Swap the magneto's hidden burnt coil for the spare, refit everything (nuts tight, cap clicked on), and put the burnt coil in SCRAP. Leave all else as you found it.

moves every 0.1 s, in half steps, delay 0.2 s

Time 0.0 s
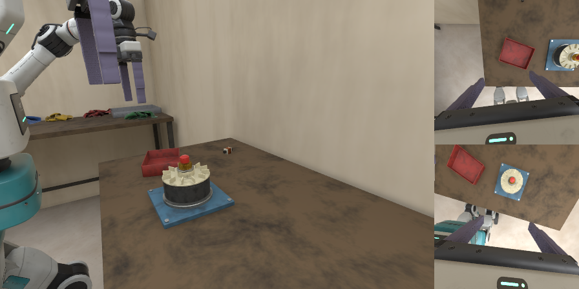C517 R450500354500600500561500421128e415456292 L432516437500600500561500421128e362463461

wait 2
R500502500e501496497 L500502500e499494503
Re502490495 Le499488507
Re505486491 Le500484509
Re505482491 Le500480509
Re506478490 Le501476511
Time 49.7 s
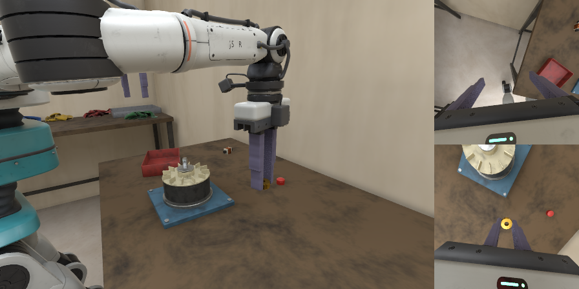C517 R525557356499600500572501570030e468491308 L413516492500600500578500438128e338449489

R532556489498510496500e514500520
R513546496501504497500e507502510
R504534498501502497514e504504503
R500518500
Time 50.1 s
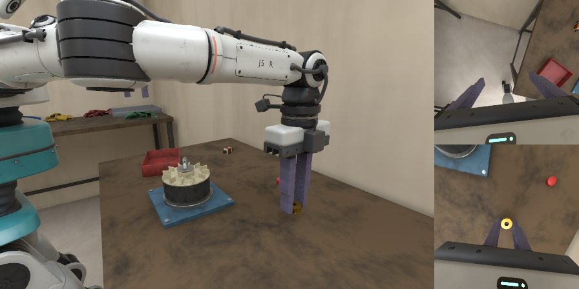C517 R538568351499600500585501553030e473491316 L413516492500600500578500438128e338448489

R498504501500498500500
hold
hold
hold
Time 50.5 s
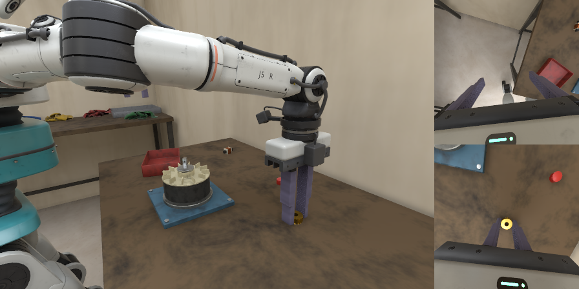C517 R539572351500600500586500552031e473492316 L413516492500600500578500438128e338448489

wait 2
R501480502
R499456503500502500500
R483436506500506500500
R461426512500514500510
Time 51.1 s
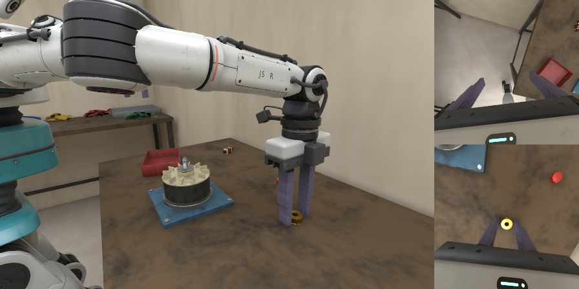C517 R539571351500600500585500552044e473491316 L413516492500600500578500438128e338448489

R438436524500528500500
R420454533500542500500
R413462536501552502500
R410462535499558503500
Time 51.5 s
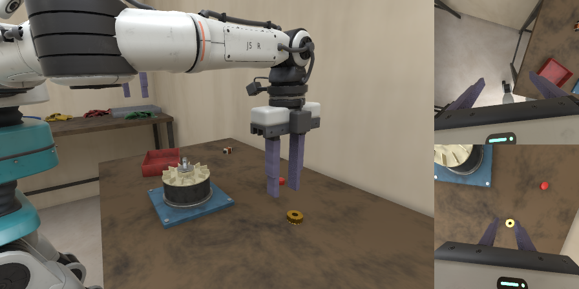C517 R531557354501600500591499542052e469490310 L413516492500600500578500438128e338448489

R409464536500562504500
R409464536502566504500
R409464536501564502500
R408464539501562502500
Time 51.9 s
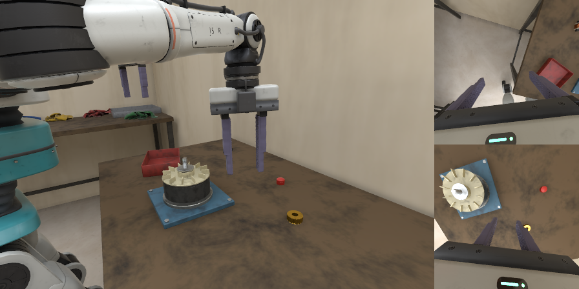C517 R512548362501600500600499501054e464489304 L413516492500600500578500438128e338448489

R408464539502556504500
R411470537500550504500
R426500530500536504500
R444534523502522504500
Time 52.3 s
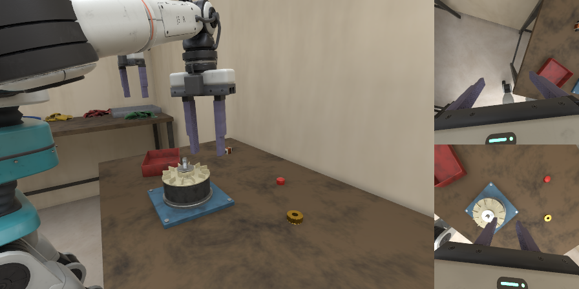C517 R492540370502600500590499456054e463489302 L413516493500600500578500438128e338448489

R470554512502512504500e496508497 Le500500500
R491554504
R499542503
R498530501500498500460
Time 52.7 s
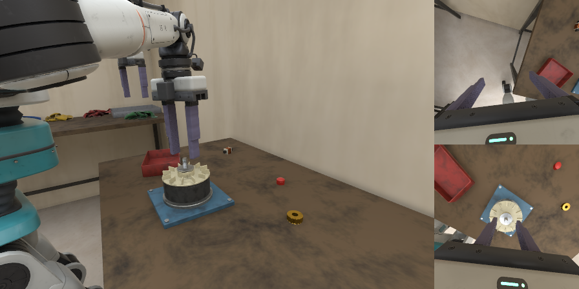C517 R480545375500600500579500439054e463489302 L413516492500600500578500438128e338448489

R500516500500500500460
R499504498500500500460
R500500500
R500500500500500500461
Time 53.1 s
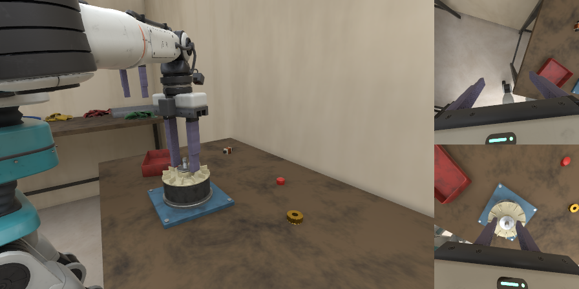C517 R480552375500600500580500439054e463490302 L413516492500600500578500438128e338448489

hold
hold
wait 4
R500480500
R500460500
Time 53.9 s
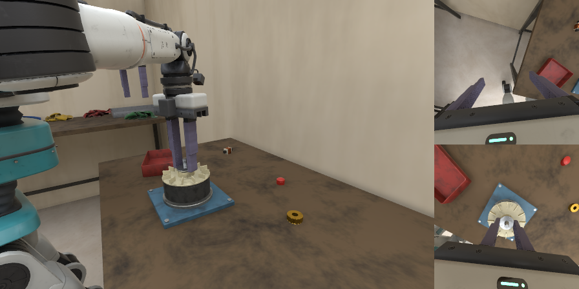C517 R480552375500600500580500439038e463490302 L413516493500600500578500438128e338448489

R500448500
R506446499
R532464497
R562488494500502500500
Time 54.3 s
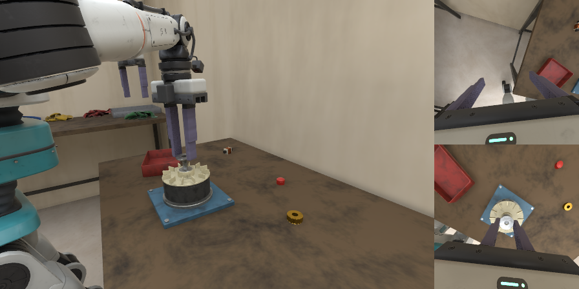C517 R480543375500600500579500439038e463490302 L413516492500600500578500438128e338448489

R581520489500504500500
R589542487500504500500
R592552488499504498500
R594554487500504496500
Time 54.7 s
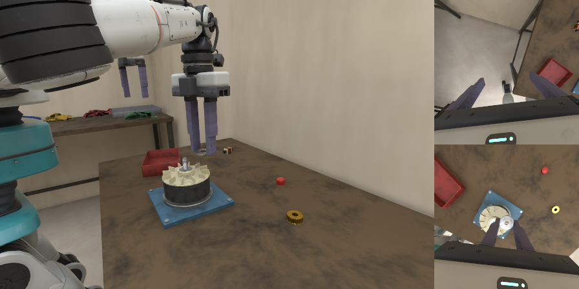C517 R494543373499600500578501438038e465489305 L413516492500600500578500438128e338448489

R594556487501504497500
R592556488499504498500
R586556489498504496500
R575558490
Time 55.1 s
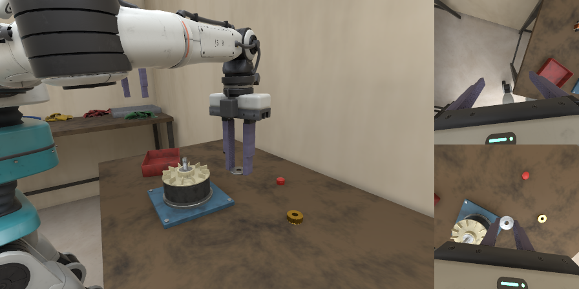C517 R514555370498600500576501435038e469490309 L413516492500600500578500438128e338448489

R550558493501502497500
R525558497
R511546499
R503532501499500498516
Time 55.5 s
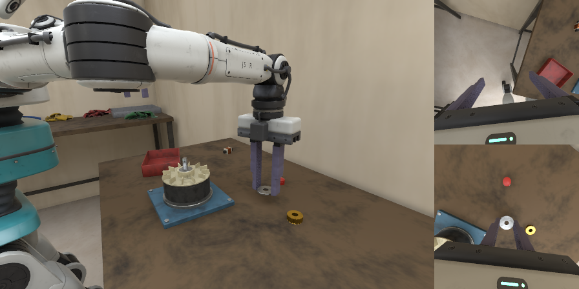C517 R528567368499600500575501434038e474491317 L413516493500600500578500438128e338448489

R500516500
hold
hold
hold
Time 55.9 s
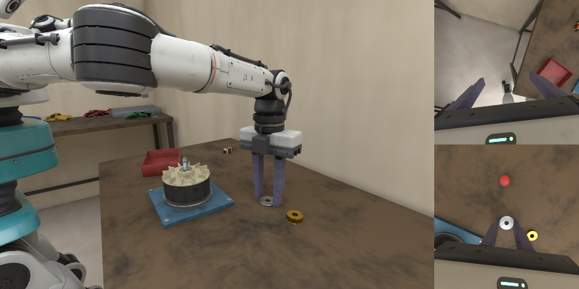C517 R528573368500600500575500434038e474493318 L413516493500600500578500438128e338448489

hold
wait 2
R500480500
R497456499
R483432502
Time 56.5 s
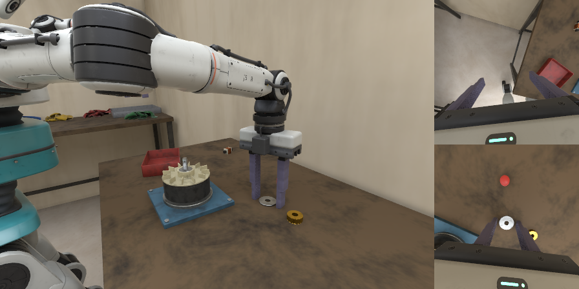C517 R528573368500600499575500434054e474493318 L413516492500600500578500438128e338448489

R467418505500498500494
R442426509500494500500
R420440510501492502500
R410450511501490502500
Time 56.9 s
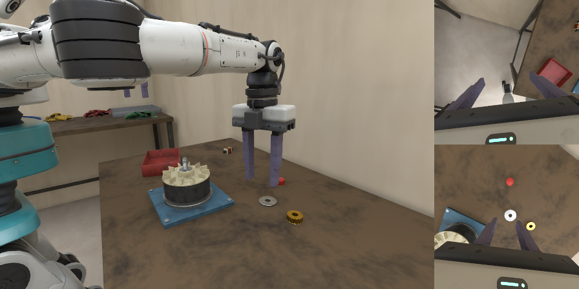C517 R523557369501600500576499435054e472491315 L413516492500600500578500438128e338448489

R408454512501490502500
R406456513499490503500
R404456514499488503500
R404458514499490503500e492504488
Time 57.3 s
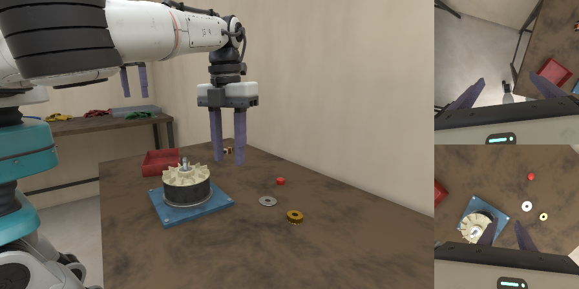C517 R506547371501600500580499440048e467489307 L413516492500600500578500438128e338448489

R408466512499492503500e496506491
R429506510499494503500e494506492 Le501502502
R454548507502496504500
R478566504502498504500
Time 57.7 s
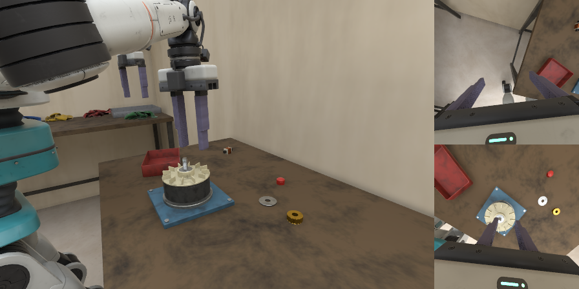C517 R486538374501600500584499446048e465489304 L413516492500600500578500438128e338448489

R492562502
R498544501
R500528500
R500514500
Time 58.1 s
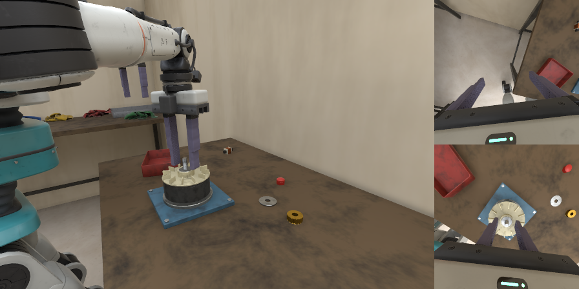C517 R480551375500600500585500447048e463490302 L413516492500600500578500438128e338448489

hold
hold
R500500500500500500460
R500500500500500500460
R500500500500500500460
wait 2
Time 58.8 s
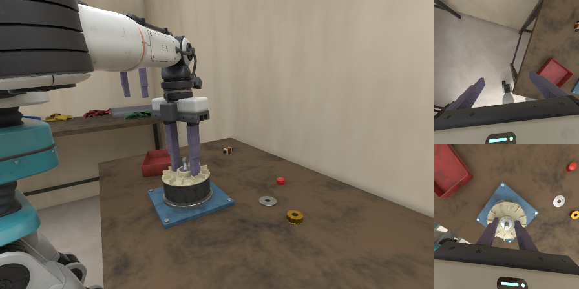C517 R480554375500600500585500447048e463490302 L413516492500600500578500438128e338448489

R500500500500500500490
R500500500500500500490
R500500500500500500490
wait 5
R500482500
R500462500
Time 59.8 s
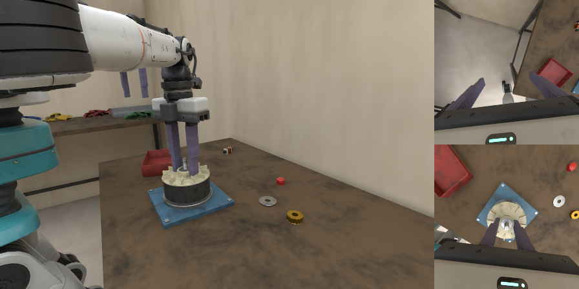C517 R480554375500600500585500447041e463490302 L413516492500600500578500438128e338448489

R500450500
R500446500
R502444499
R508446494
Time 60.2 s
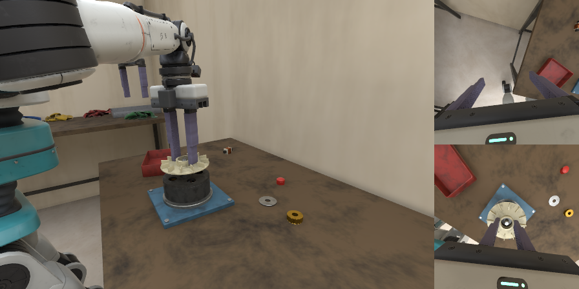C517 R480546375500600500585500447041e463489302 L413516492500600500578500438128e338448489

R528466471
R550492448500502500500e477508476 Le501500502
R564516435e470512470
R566530431499502498500
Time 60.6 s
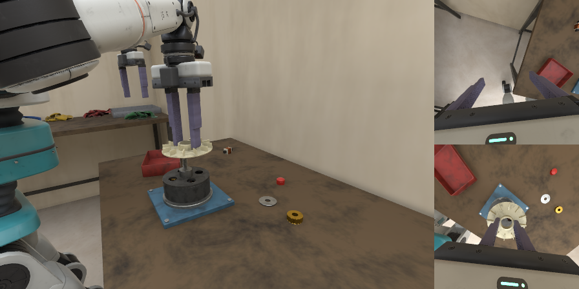C517 R482536372500600500585500447041e463489302 L413516493500600500578500438128e338448489

R566536430497504499500
R566540430499504498500
R562552436
R553564445499502498500
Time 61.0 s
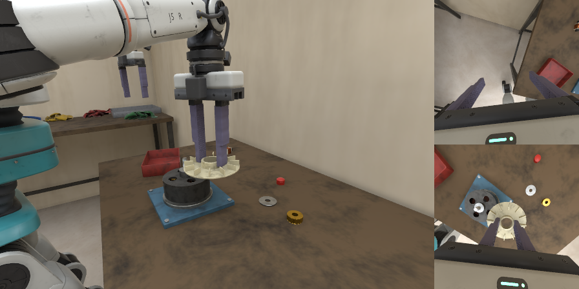C517 R499543355499600500584501445041e457491296 L413516493500600500578500438128e338449490

R537574462e493504495 Le498500501
R522580478
R511574490
R504560498
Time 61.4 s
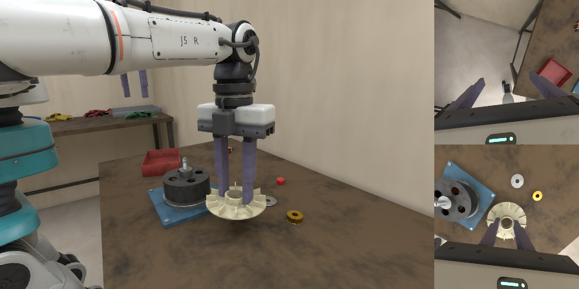C517 R508558345499600500583501444041e454491294 L413516493500600500578500438128e337449490

R501542502
R498528501500500500510
R498514501500500500507
hold
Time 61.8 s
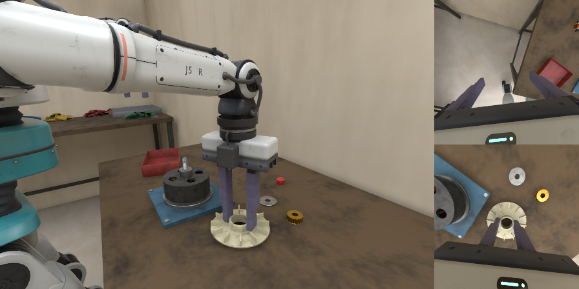C517 R509570344500600500583500444041e455490294 L413516493500600500578500438128e338449490

hold
hold
hold
hold
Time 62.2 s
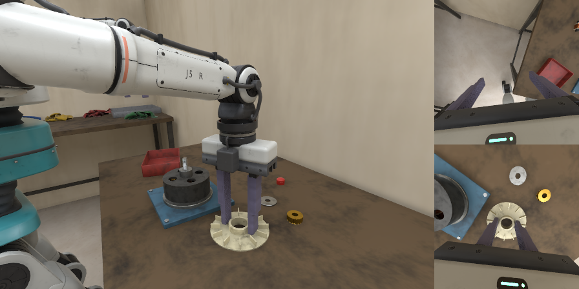C517 R509571344500600500583500444048e455490294 L413516493500600500578500438128e338449490

hold
R500478500
R496452502
R484430517500498500500
R468420534500496500500e497506499
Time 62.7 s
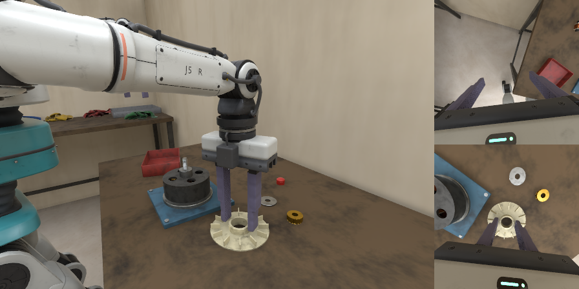C517 R509567344500600500583500444048e454490294 L413516492500600500578500438128e338449490

R451428551500492500500e504508503
R440440563500488500500
R434446570499484503500
R433448571499484503500
